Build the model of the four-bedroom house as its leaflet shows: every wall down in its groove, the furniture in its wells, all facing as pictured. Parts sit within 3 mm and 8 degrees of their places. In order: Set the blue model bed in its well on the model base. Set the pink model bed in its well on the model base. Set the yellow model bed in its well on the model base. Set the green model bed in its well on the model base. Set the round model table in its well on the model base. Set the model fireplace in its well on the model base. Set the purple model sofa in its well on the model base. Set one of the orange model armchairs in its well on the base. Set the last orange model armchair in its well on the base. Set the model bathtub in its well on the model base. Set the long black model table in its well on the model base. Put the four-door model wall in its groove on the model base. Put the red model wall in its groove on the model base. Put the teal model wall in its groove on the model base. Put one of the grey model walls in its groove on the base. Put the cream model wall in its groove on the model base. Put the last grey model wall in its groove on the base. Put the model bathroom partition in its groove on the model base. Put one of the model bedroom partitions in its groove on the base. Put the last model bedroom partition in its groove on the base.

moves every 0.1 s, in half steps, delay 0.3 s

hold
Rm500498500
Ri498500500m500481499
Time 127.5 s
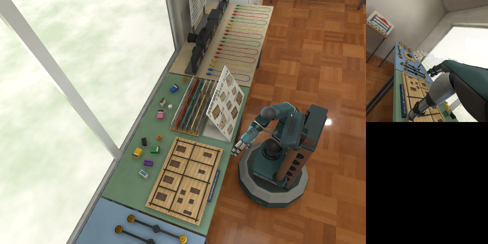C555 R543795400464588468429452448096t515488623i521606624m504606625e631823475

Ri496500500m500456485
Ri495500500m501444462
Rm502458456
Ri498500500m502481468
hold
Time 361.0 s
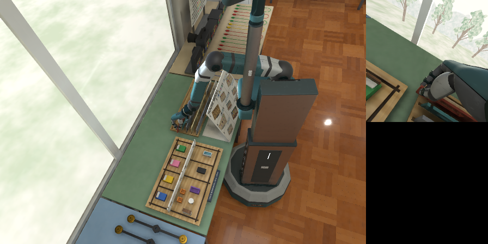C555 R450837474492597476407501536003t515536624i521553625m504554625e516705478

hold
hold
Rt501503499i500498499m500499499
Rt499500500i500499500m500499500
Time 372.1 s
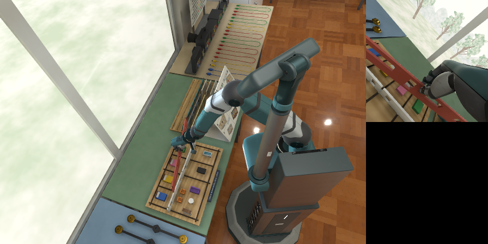C555 R458806410497600503402497521000t516539624i523553626m504555625e529676400

B455499510
B462500508
B469500506
B477500505
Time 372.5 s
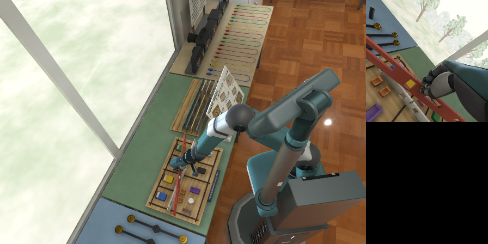C555 R458806381497600503402497517000t516539624i523553626m504555625e529676373

B485500504
hold
hold
hold
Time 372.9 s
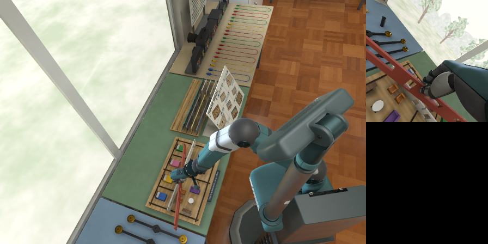C555 R459806367497600503401497516000t516539624i523553626m504555625e530676357

hold
hold
R526510509499504502500
R554522525499510502500
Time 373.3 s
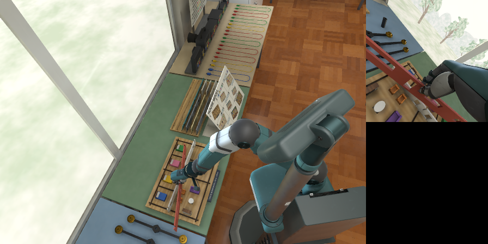C555 R459806366497600503401497516000t516539624i523553626m504555625e530676356

R583536537498514503500
R603546542498518503500
R614552548498522503500
R613556549498524503500
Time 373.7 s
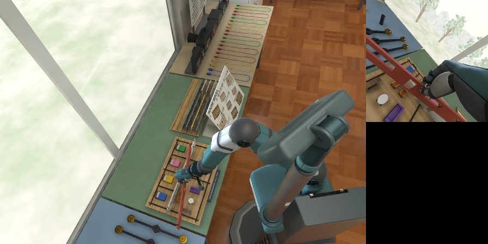C555 R466809369496600502402496520000t516539624i523553626m504555625e531676357

R592564541499520502500
R564566528499514502500
R532558517
R512544507
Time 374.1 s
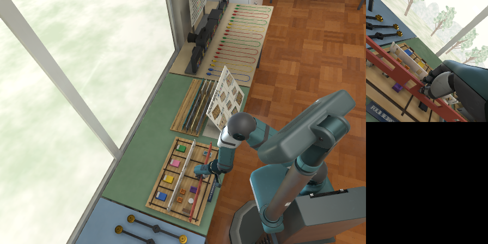C555 R489821378494600501407494536000t516539624i523553626m504555625e530681366

R503524502
R502508501500500500500
hold
hold
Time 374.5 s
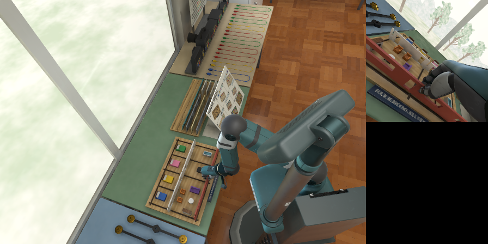C555 R495832381493600501409493540000t516539624i523553626m504555625e525692373

hold
R500498500
R500498497
R500500497500500503500
R500502497
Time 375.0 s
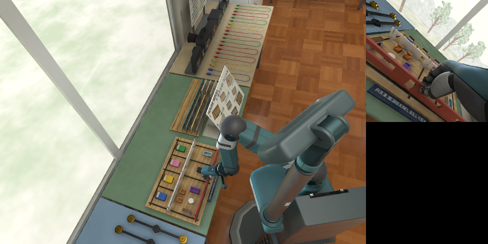C555 R495832381493600501409493540000t516539624i523553626m504555625e524693373

R501506498500500500500
R500508500
R500508500
R500508500
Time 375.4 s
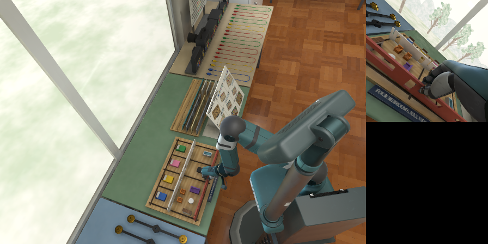C555 R495832380492600501409492540000t516539624i523553626m504555625e524694373

R502506501
R502502504
R502502504
R500506500
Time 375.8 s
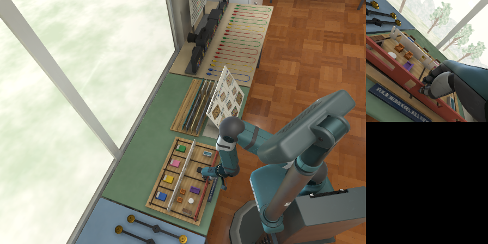C555 R495834380492600501409493540000t516539624i523553626m504555625e523696373

R500508500
R500508500
R501508498
R500508497
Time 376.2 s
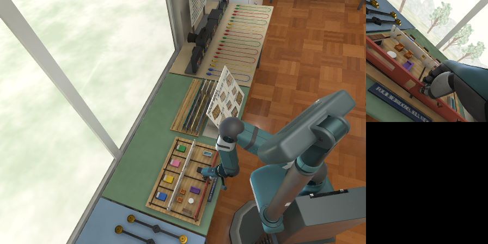C555 R495836380492600502409492540000t516539624i523553626m504555625e523697373

R498506499
R500504500
R501504498
hold
